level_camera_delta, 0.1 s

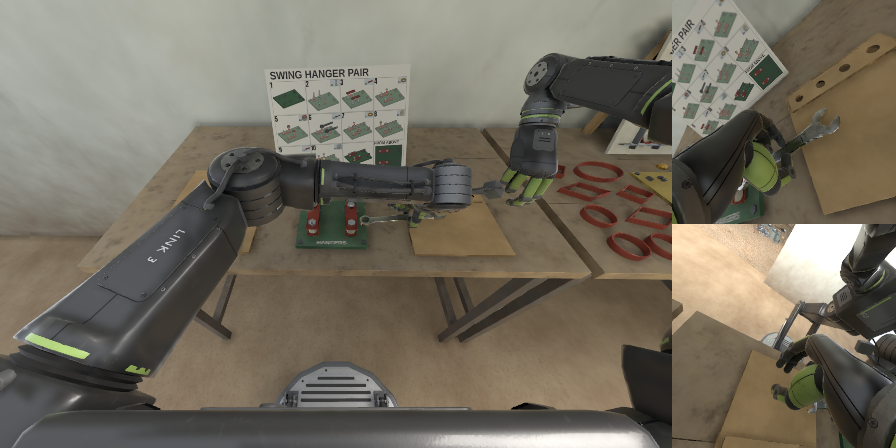R 394 340 370, -1 100 0, -19 0 -98, 24, tips 15 27 124, 24 66 125, 6 66 125, -10 40 66, -21 39 59. L 175 423 373, -1 100 2, 8 2 -100, 5, tips 19 -33 107, 18 -60 110, 6 -45 63, -10 -43 56, -22 -42 51. Base. Head 0 50. Camera 457, 0 77 64, 100 0 0

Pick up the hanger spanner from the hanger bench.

R501498500500500500499t500500500i500500500m501500500r500500500l500500499 L501510500500500500495t501491494i502507496m500500500r500501500l500500500 B500500500
